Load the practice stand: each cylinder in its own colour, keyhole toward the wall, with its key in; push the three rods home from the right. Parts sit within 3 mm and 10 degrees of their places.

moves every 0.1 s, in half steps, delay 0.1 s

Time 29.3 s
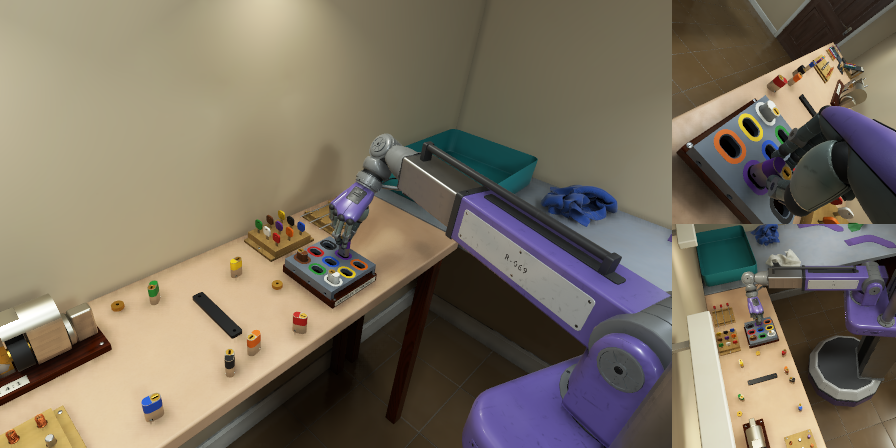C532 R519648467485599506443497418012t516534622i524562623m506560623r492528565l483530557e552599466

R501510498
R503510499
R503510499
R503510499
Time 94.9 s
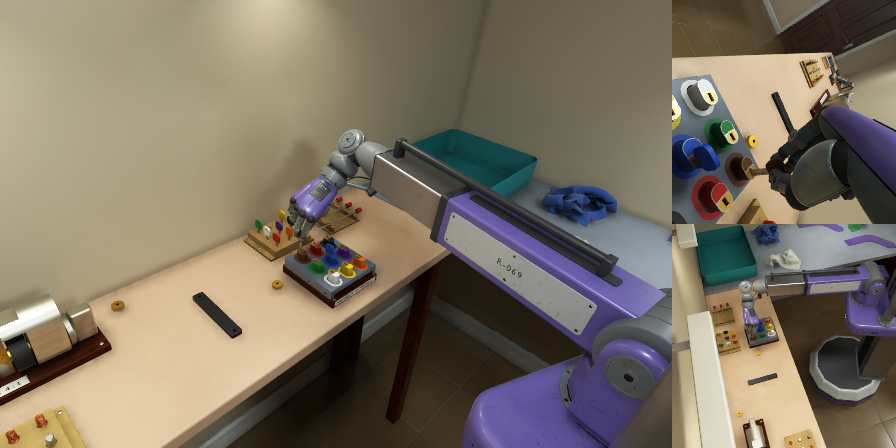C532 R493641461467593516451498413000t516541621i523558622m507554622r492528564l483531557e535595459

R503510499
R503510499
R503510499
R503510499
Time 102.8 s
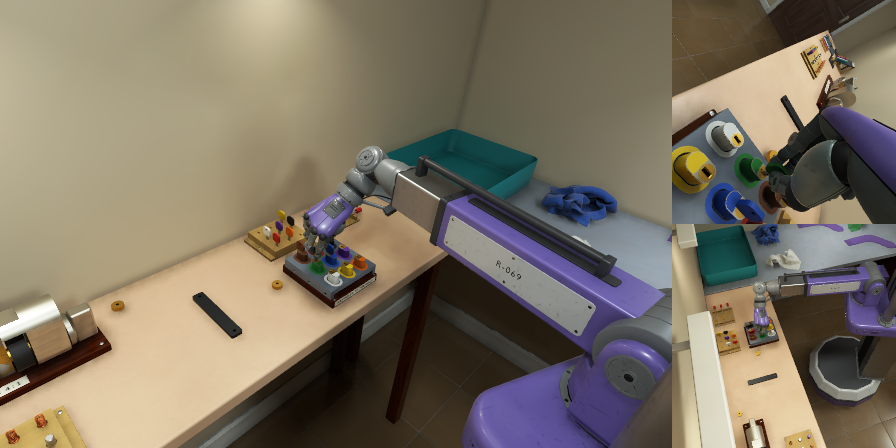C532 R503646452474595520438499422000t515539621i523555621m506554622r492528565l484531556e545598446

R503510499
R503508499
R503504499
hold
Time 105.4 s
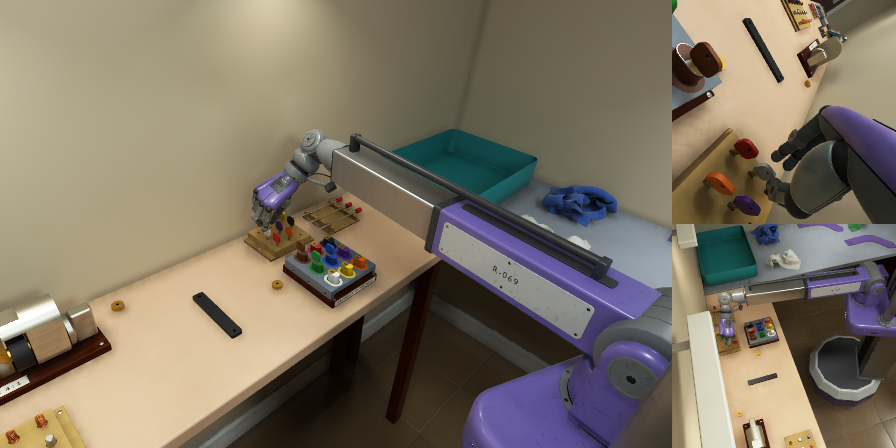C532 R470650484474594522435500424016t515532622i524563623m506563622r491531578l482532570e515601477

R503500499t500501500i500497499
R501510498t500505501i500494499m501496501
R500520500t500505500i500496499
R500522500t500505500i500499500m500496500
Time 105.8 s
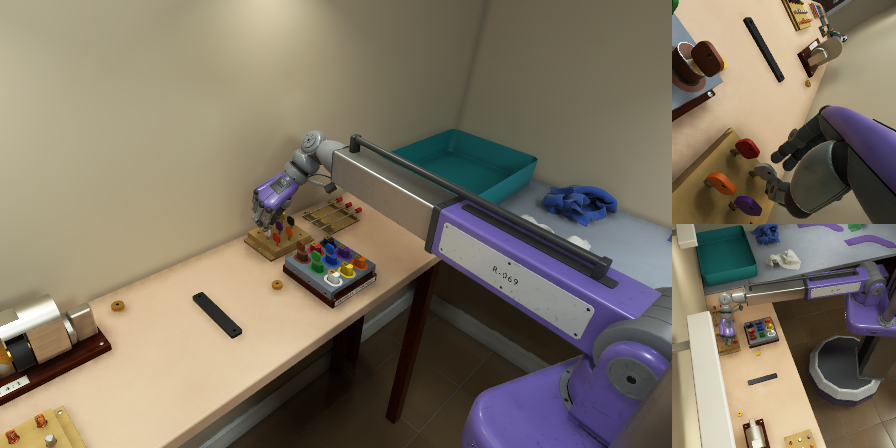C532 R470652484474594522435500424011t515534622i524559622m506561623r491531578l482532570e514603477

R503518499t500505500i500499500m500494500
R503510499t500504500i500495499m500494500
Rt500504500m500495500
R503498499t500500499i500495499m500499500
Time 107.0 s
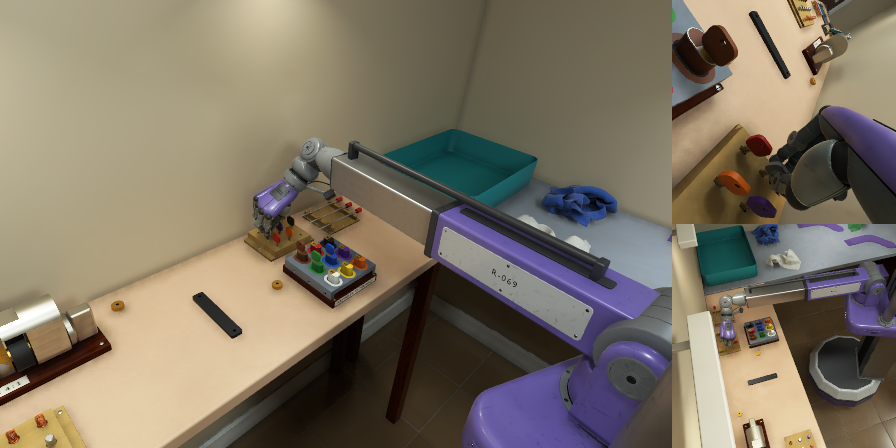C532 R470655484474594522435500424000t515540622i524555621m507554623r492530573l484531563e514605477

R510432490
R524408477i498495498r500499496l500500497
R548408453r500499496l501500497
R575434429
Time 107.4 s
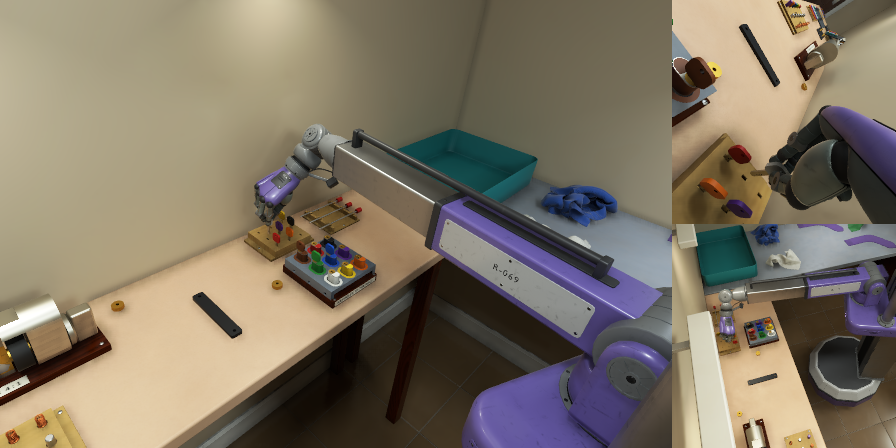C532 R474639480474594522435500424000t515540622i523555621m507554623r492528568l483530559e519592472

R592460411r500500496l500501498
R597476405
R597480405
R598482403
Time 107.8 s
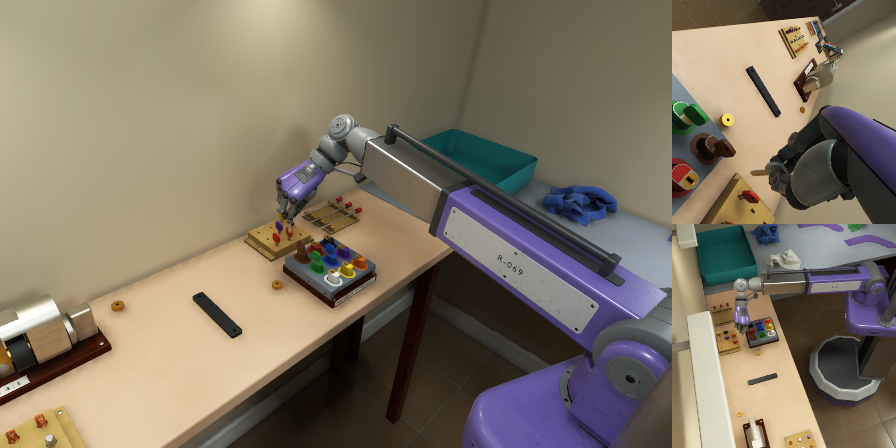C532 R490633464474594523435500424000t515540622i523555621m507554623r492528565l483531556e537587454

R596492407498498499500m498491496r500501498
R591508413
R571526432
R543540459
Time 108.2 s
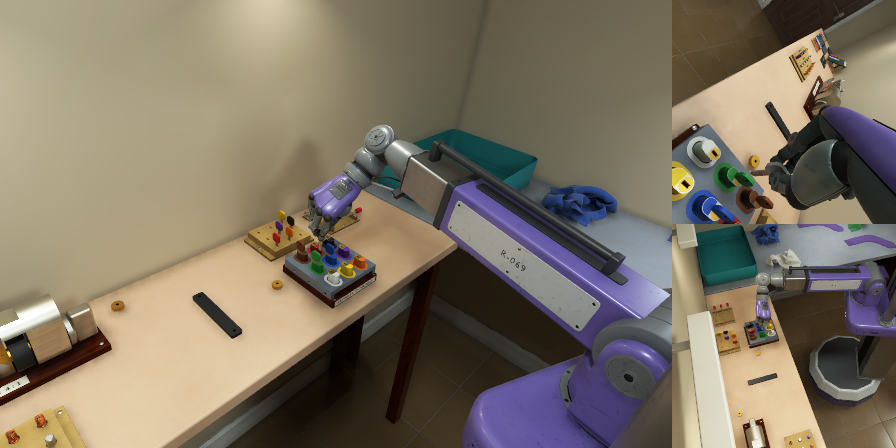C532 R508633446473594522435500424000t515540622i523555621m506554623r492529564l483531556e553588436

R518538484
hold
R503504499
Rt501515493m500492496
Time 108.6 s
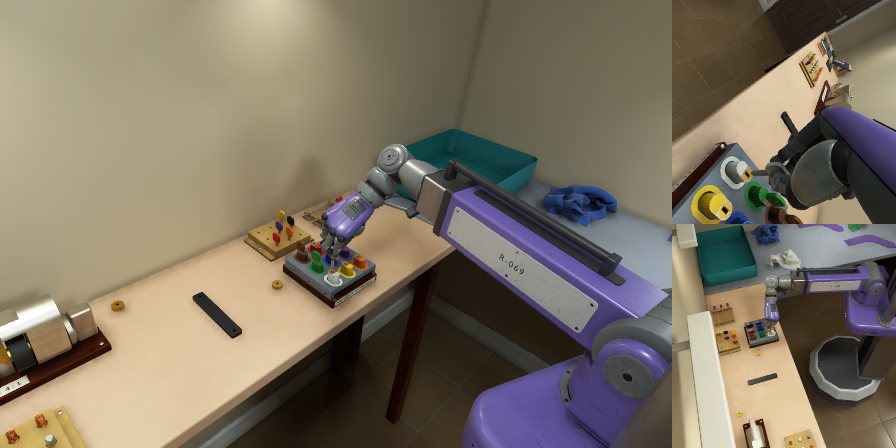C532 R512639442474594522435500424000t515540622i523555621m505554623r492529564l483531556e555592435

hold
hold
R502502501498500499500
R501506503
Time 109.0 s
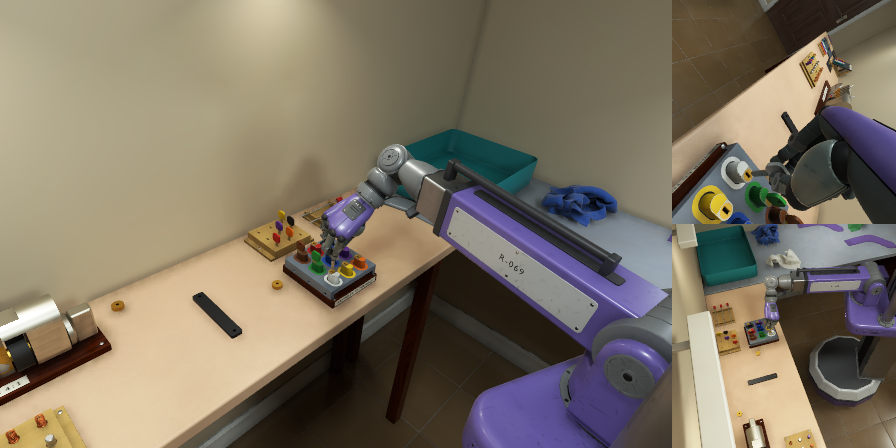C532 R512639442474594522435500424000t515540622i523555621m506554623r492529564l483531556e555592435

R501510503498502499500
R502510501
R503510499
R503510499
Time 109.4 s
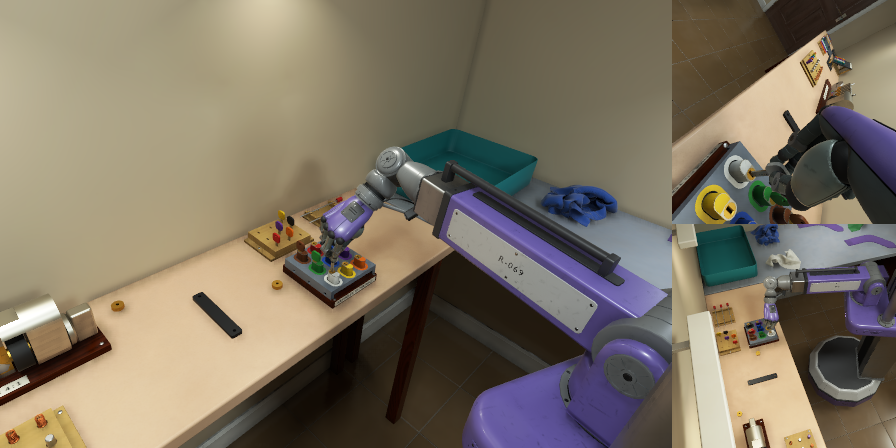C532 R512641443475594521435499424000t515540622i523555621m506554623r492529564l483531556e555594435

R503510499
R503510499
R503510499
R503510499
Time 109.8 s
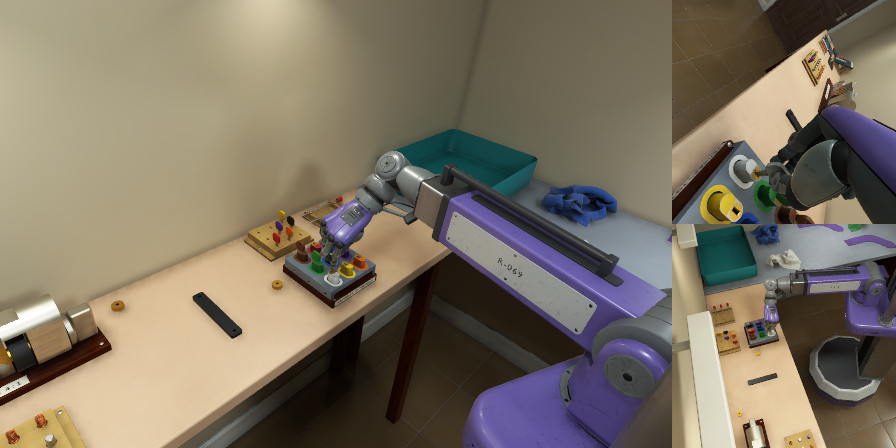C532 R512644442475594521435499424000t515540622i523555621m506554623r492529564l483531556e555596435

R502512501t500515494i500495499
R502512501
R503510499
R503510499
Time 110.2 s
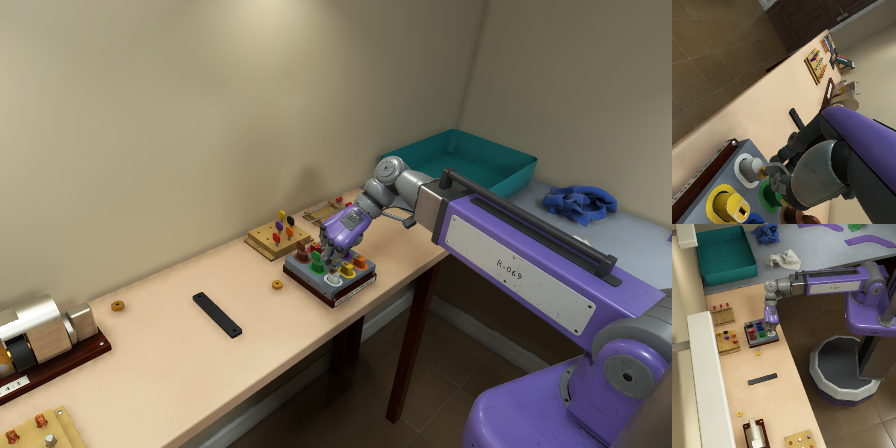C532 R512647443475594521435499424000t514540622i524555621m506554623r492529564l483531556e555598435

R503510499
hold
hold
hold
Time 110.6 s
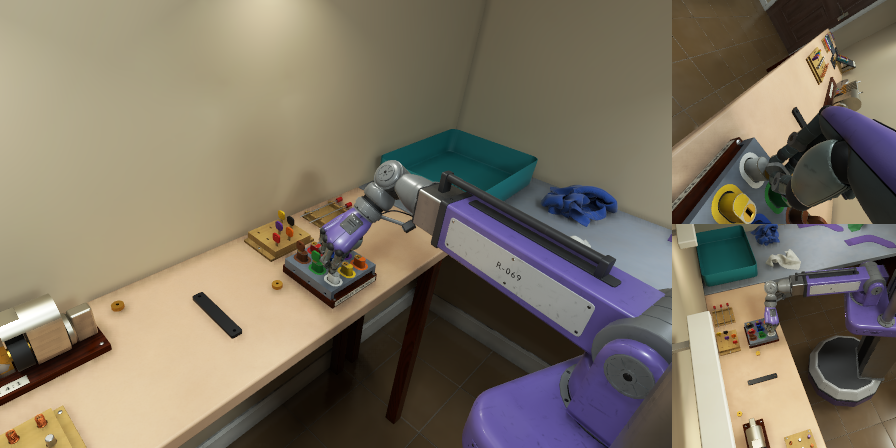C532 R512648443475594521435499424000t514539622i524555621m506554623r492529564l483531556e555600435

R503500499t500509497i499498499m500495498
Rt500501500i500499500m500499500r500500499
R502500501t500499500i500501500m500501500r500500501
Rr499500500
Rt500499499i500501500m500501499r500500499
R502496501i500501500m500501499r500500499
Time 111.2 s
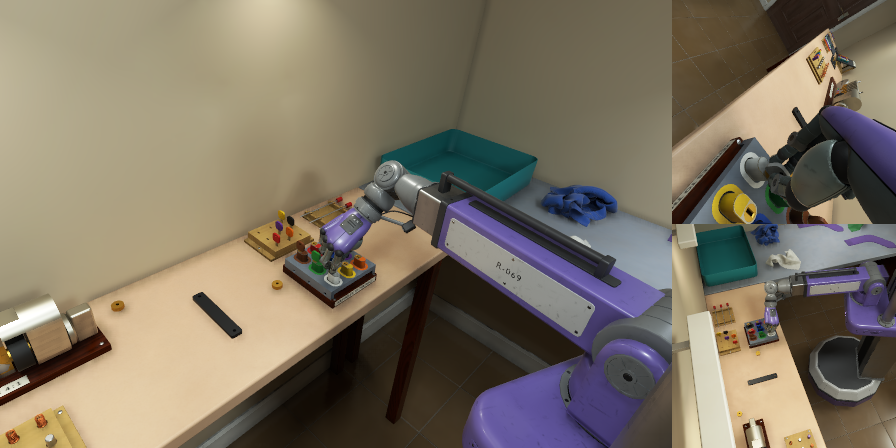C532 R512648443475594521435499424003t514537622i524556621m506555623r492529565l483531556e555600435

R497474505t500496500i500505501m500505500
R487456516t500494500i500507501m500508500r500501504l500500506
R455462546t501495500r499501506l500500509
R420484580502500501500l500499508
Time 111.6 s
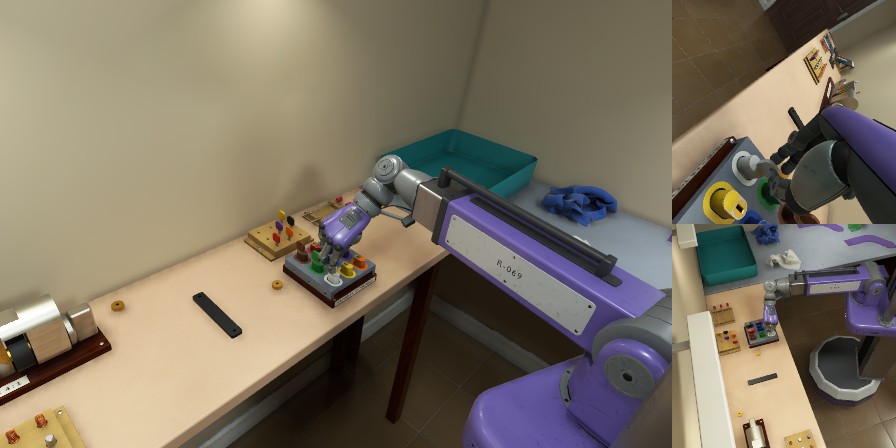C532 R510643445475595521435499424013t514533622i524561623m506561623r492529567l483531559e551595439

R400498600r500500506l500501506
R397504606r500500505l500502505
R401510603r500501504l500502504
R407518595504500502500r499501503
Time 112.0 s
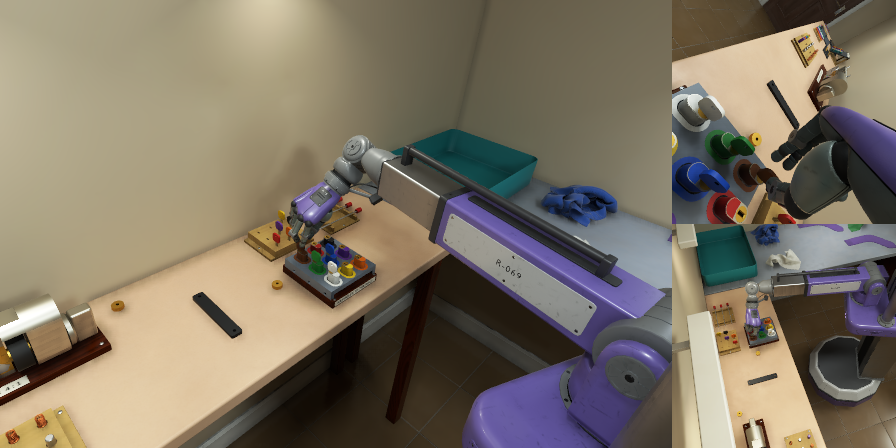C532 R490643465475595521435500424017t515532622i524563623m506563623r492530575l482532567e531595460

R433530568l500500502
R462538541r500501501
R486528517l500500502
hold
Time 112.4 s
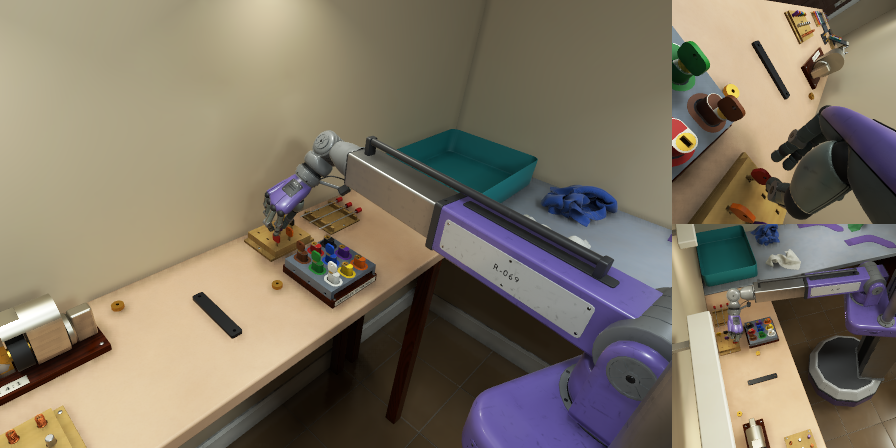C532 R477649477475594522435500424017t515532622i524563623m506563623r491531578l482532569e521601470

Rl500500502
hold
hold
R503508499t500503500i500495499m500497500
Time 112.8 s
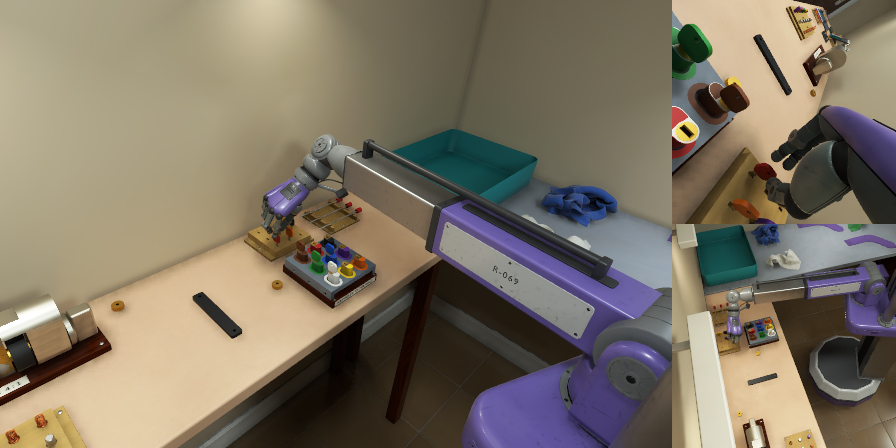C532 R477650477474594522435500424017t515532622i524563623m506563623r492532578l482532570e521601470

R500520500t500504500i500494499m500495500
R500522500499500502500t500504500
R503518499t500504500i500497499m500495500
Rt500503500i500495499m500495500
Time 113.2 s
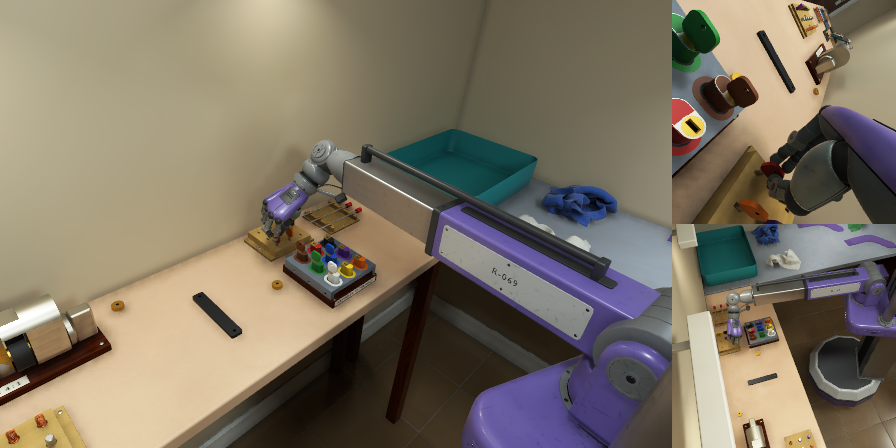C532 R477655478474594522435500424006t515536622i524557622m506558623r492532578l482532570e521605470

R503502499t500503500m500495500
Rt500504500i500502500m500495500
Rt500501500i499500500m500499500
Rt501506498i499497499m500498499r500499499l501500499
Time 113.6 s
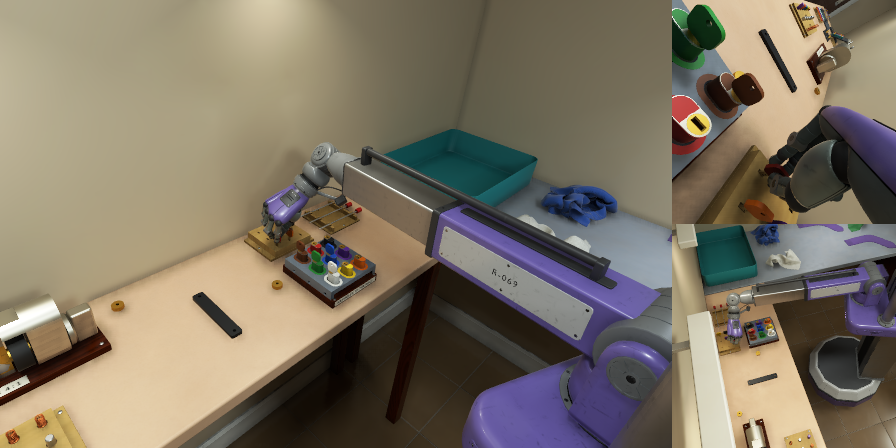C532 R477655478474594522435500424003t515538622i524556622m506554623r492532578l482532570e521605470

Rt501511495i498491497m500496497r500499496l501499497
Rt501514494i498491497m500493496l502499496
Rr500499496l502499496
Rr500499496l502500496
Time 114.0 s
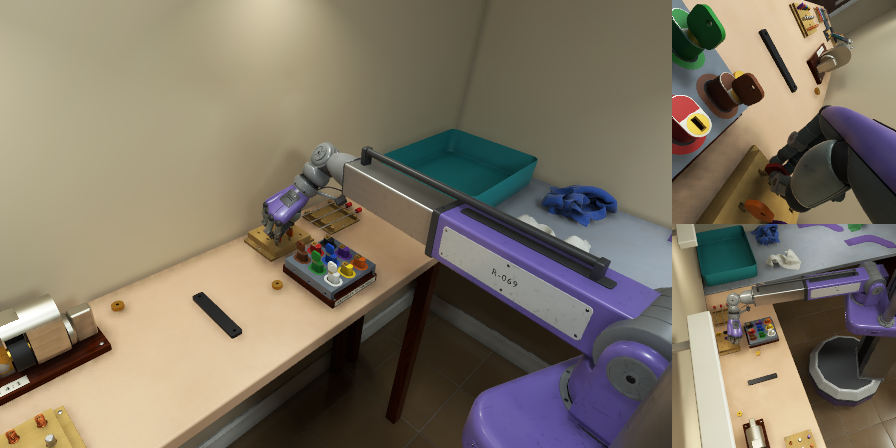C532 R477655478474594522435500424000t515539621i523554621m507554622r492530574l483531566e521606470

R503486499m499493497r500499496l501499496
R503466499r500499496l501499496
R506438497500502500500r500499496l501499496
R515412494r500499496
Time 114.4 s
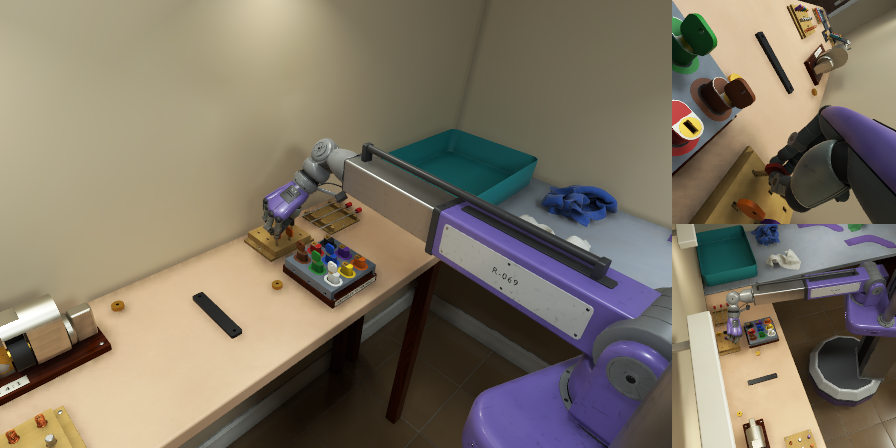C532 R477649477474594522435500424000t515539621i523554621m506554623r492529571l484530561e521600470

R537406486500504500500r500499496l501500498
R569424474500506500500r500499496l500501498
R593456464500508500500
R600488459500508500500i499493498r500500496l500501499
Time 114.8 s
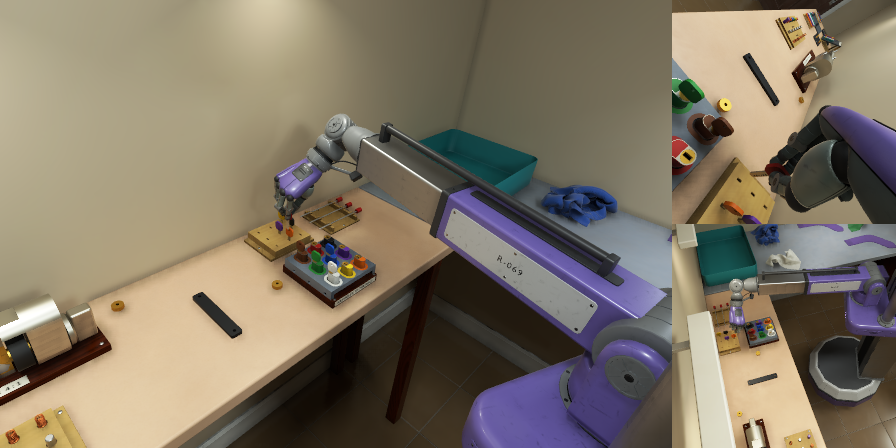C532 R489634473475594523432500427000t515539621i523554621m506554623r492528567l483530558e533588464

R583512468500508500500
R554526480
R525524491
R509514496
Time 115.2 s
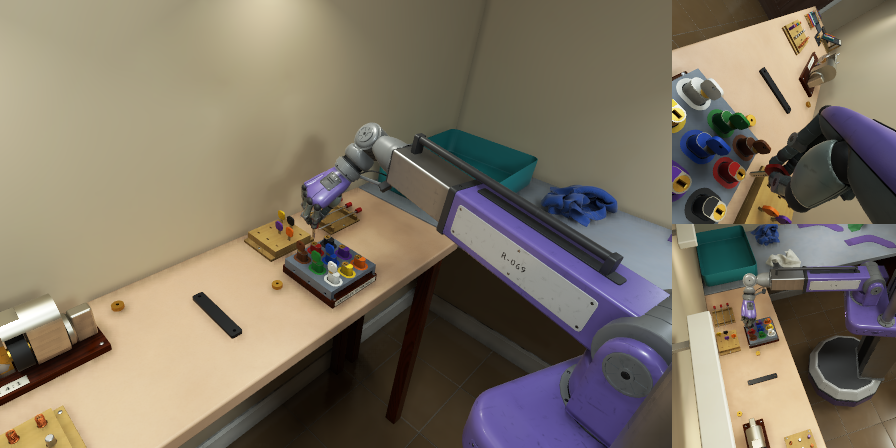C532 R500638468475594524429500429000t515539621i523553621m506554623r492528565l483531557e544591457

hold
R503498499
hold
R503498499
R503502499499502502500
R502506501498504504500
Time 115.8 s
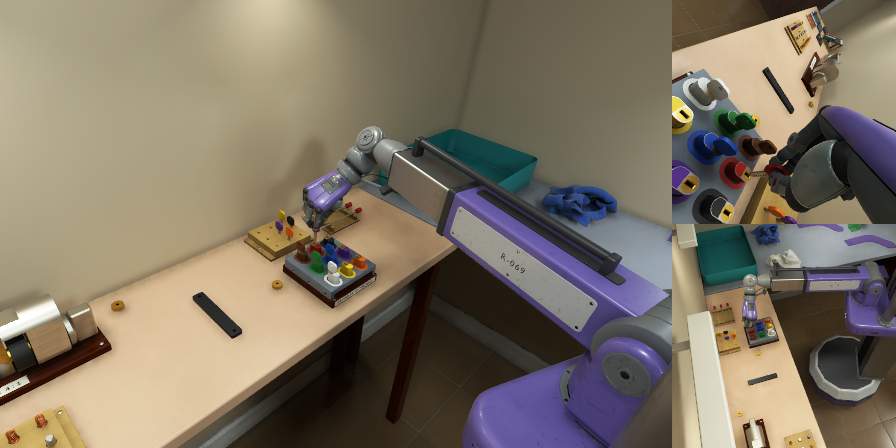C532 R501639468476594524429500429000t515539621i523553621m506554623r492528565l483531557e544592457

R502508501
R503508499499502502500
R503510499
R503510499
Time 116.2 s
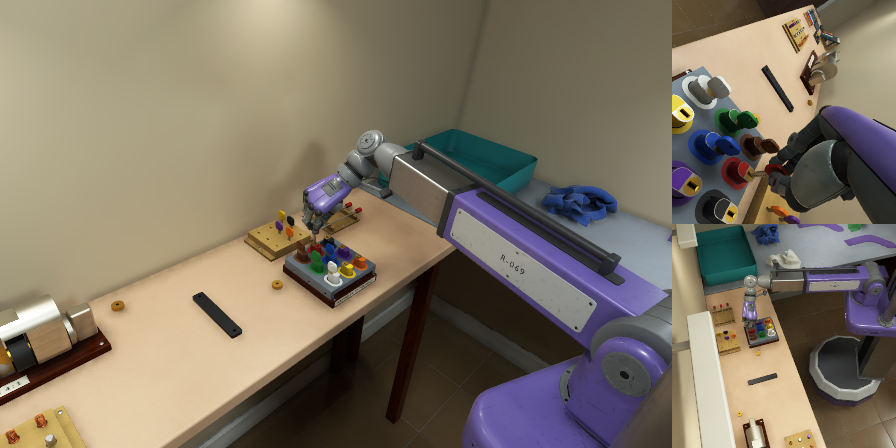C532 R500641468475594524428498431000t515539621i523553621m506554623r492528565l483531557e545594457

R503510499
R503510499
R503510499
R503510499
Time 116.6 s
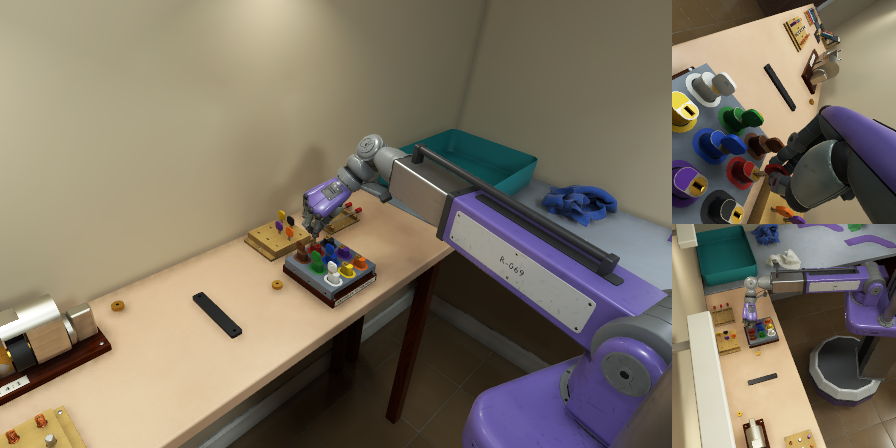C532 R500644468475594524428498431000t515539621i523553621m506554623r492528565l483531557e545597457

R503510499t502514494i499495498r499501498l501500500
R503510499
R503510499
R503510499
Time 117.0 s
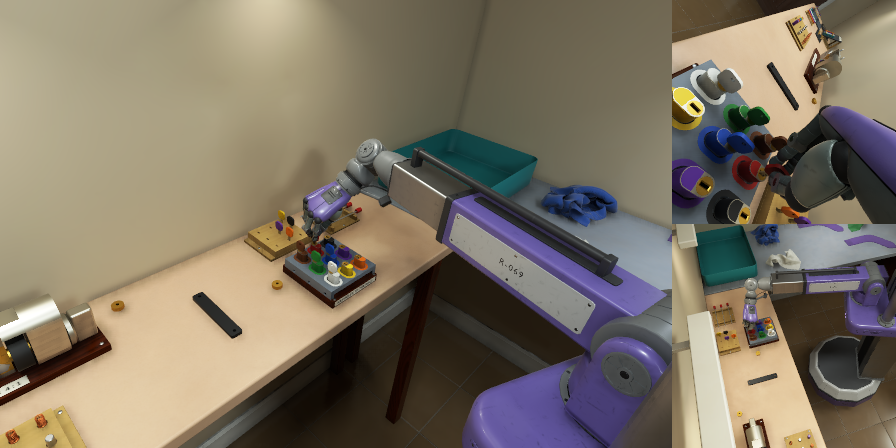C532 R501646468475594524428498431000t515539621i524553621m506554623r492529565l483531557e545599457

R503510499
hold
hold
hold
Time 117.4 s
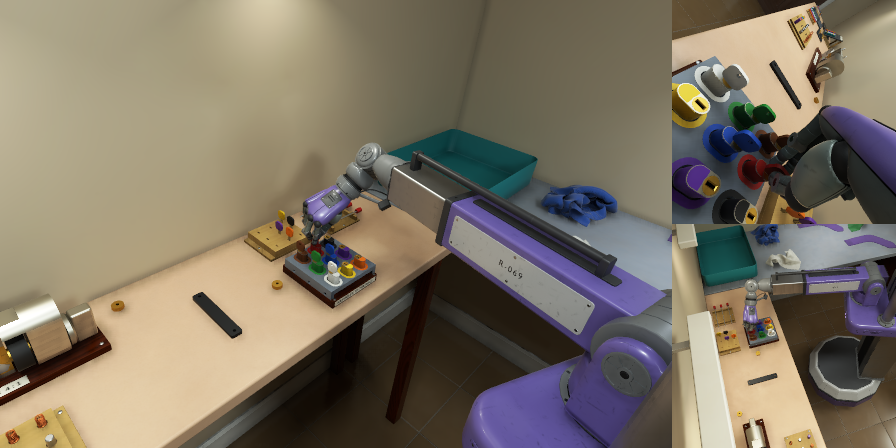C532 R501648468475594524428498431000t515539621i524553621m506554623r492529565l483531557e545600457

R503500499t501508497i499497499m499496498r500500499l500501500
Rt500501500i500499500m500499500r500500499l500501500
Rt500499500i500501500m500501500r499500500l500499500
Rr500500501l500499500
Rt500499499i500501500m500501499r500500501
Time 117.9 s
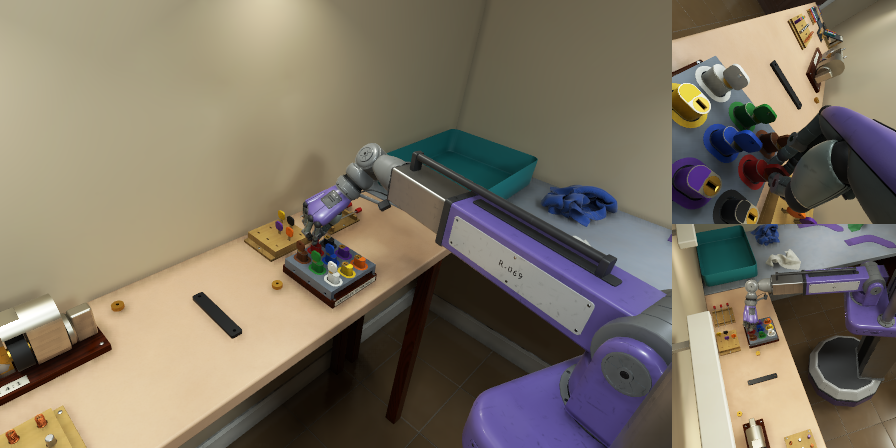C532 R501648468475594524428498431003t515537622i524554621m506555623r492529565l482530556e545600457

R502494501i500501501m500501500r501500500
R501472503t500496500i500505501m500505500r500500499
R493450508t500494500i500508502m500508500r500500504l501499505
R464464537500496500500t500495501r499499506l500501508
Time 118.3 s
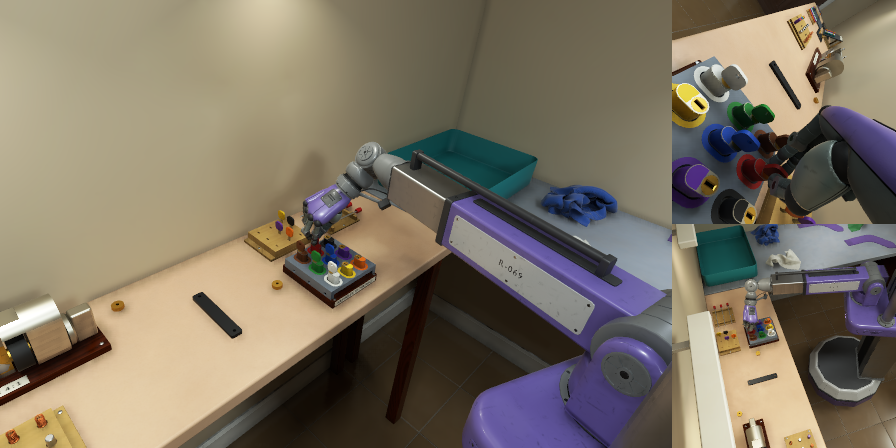C532 R500645469475594524428498431008t515535621i524557622m506558623r492529565l483530556e544596458

R430494569501490498500t500498501m500504500r499502509l500501507
R408524589501488498500r499502507l499502509
R408538589503490499500l500501506
R430536571503492499500r500501503l500501506
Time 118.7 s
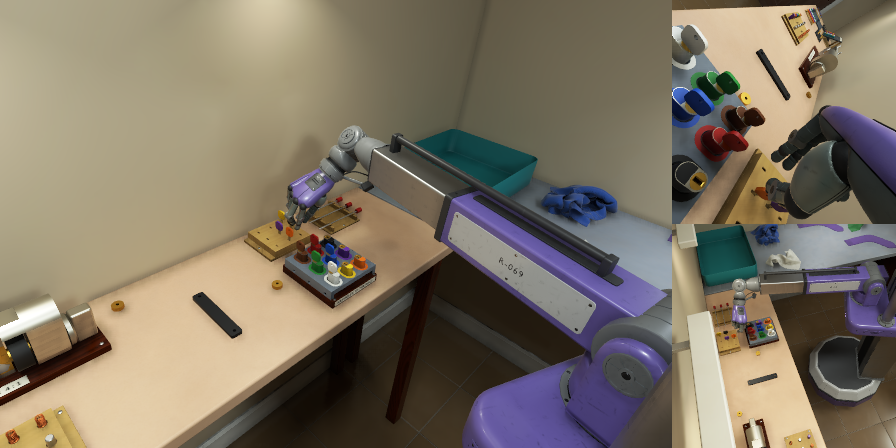C532 R486645482475594522432499427017t515531622i524563623m506563623r491530575l482531566e527598476

R453526549502494501500r500501502l500501502
R478512524l500501502
R493502508l500501502
hold
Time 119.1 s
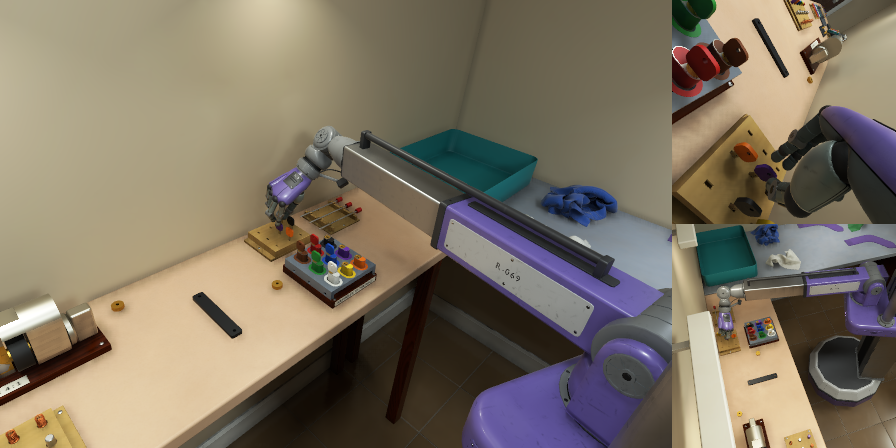C532 R477650491474594522435500424017t515532622i524563623m506563623r491532578l482532569e521601483

hold
hold
R503510499t500505499i500496499m500497500
R501520498t500506500i500494499m500495500
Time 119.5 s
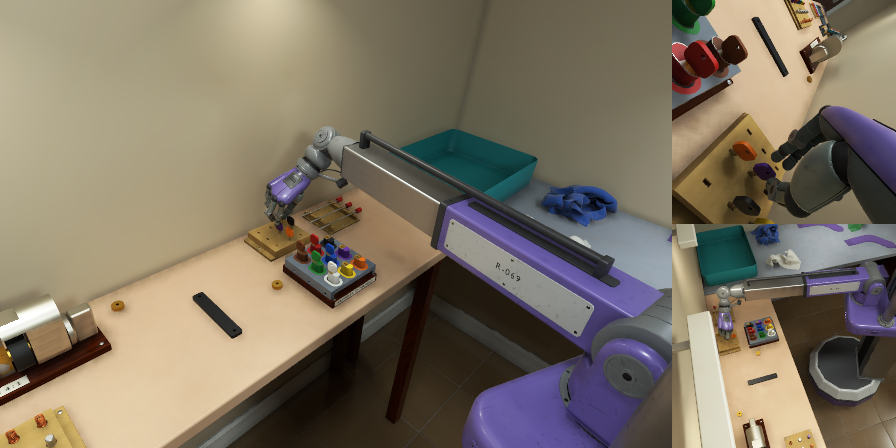C532 R477650491474594522435500424016t515532622i524563623m506563623r491532578l482532570e521602483

R501524498501500498500i500496499
R503518499t500504500i500499500m500495500
R504510497t500505499i500498499m500495500
Rt500505500i500495499m500495500
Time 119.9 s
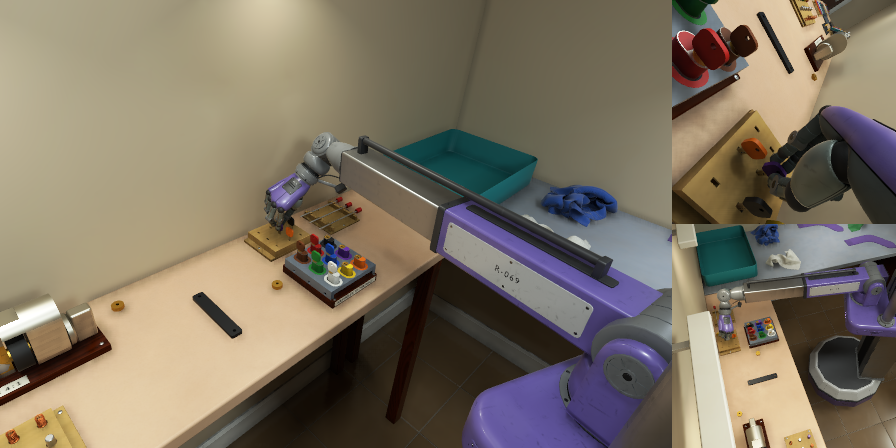C532 R477655491475594522435500424005t515538622i524558622m506557623r491532578l482532570e520605483

R503498499i500496499m500495500
Rt501502499i500506501m500499499
Rt501508496i499504501m499497498r500499498l501500499
Rt502514493i499500500m499494496r500499496l501499496
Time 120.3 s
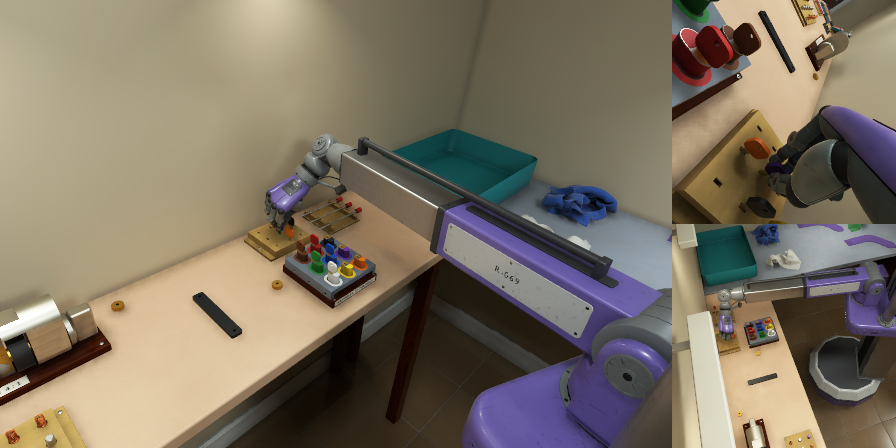C532 R477655491475594522435500424003t515539623i524559622m507555623r491532578l482532570e520605483

Rt502515493i499496499m499493496l502499496
Ri499495498m499491496r500499496l502499496
Ri499496499r500499496l502500496
R502484496r500499496l501499496
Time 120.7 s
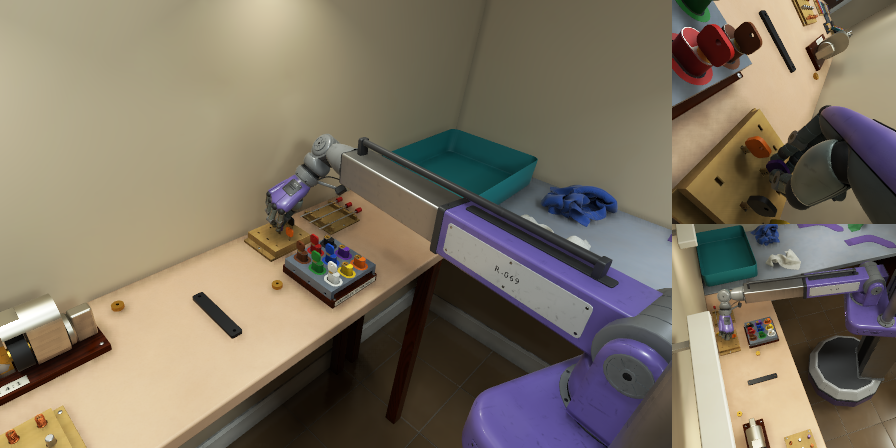C532 R477655491475594522435501424000t515541621i523558622m506555623r491531574l483531565e520606483

R502460496t501514494r500499496l501499496
R511434492r500499496l500499496
R529410484
R557416470500498500500r500499496l500500498
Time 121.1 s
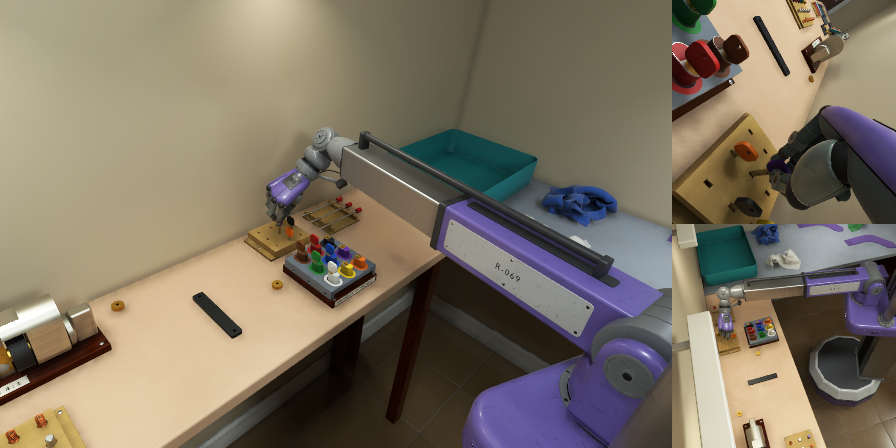C532 R478646490475594522435501424000t515541621i523558622m505554623r492529570l483530560e522596481

R588444452500496500500r500499496l501501498
R608474440500494500500
R618490434500494500500t500513495r500500496l500501499
R618496434498494499500
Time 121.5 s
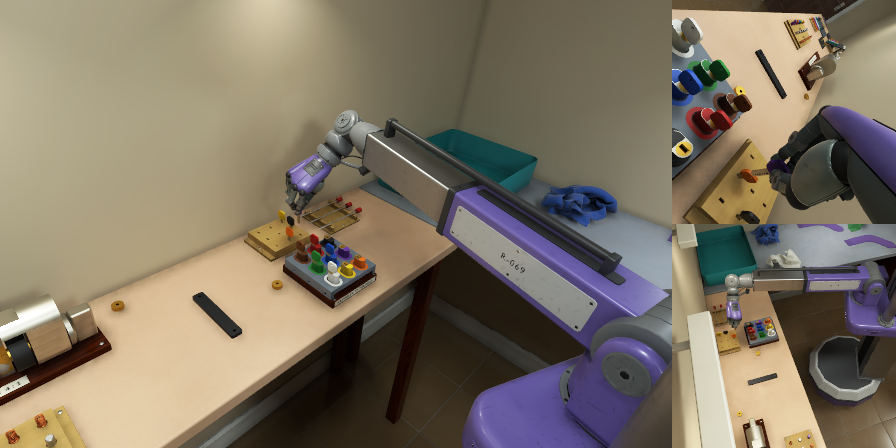C532 R495637481474594522437501422000t515541621i523558622m505554623r492528567l484531557e540589470

R611500438498496499500
R592506448498496499500
R566514463
R538516480
